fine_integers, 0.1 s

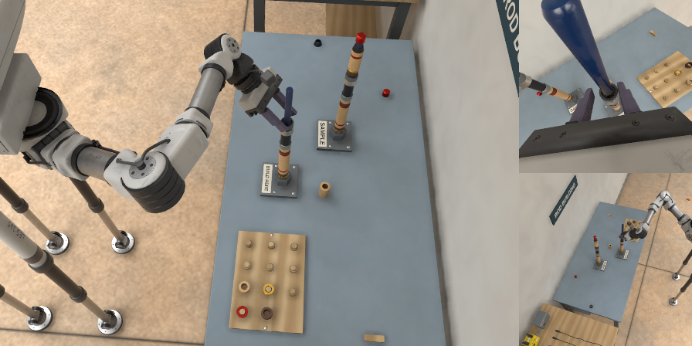R 777 102 302, 67 -31 -68, -43 -90 -1, 43. Base. Camera 725 -598 1267, -1 49 -87, 100 2 0
77700,10156,30217,26664,-6118,11709,4264,0,0,0

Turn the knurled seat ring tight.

77753,10034,30195,28566,-1172,12524,4263,-2,19,1
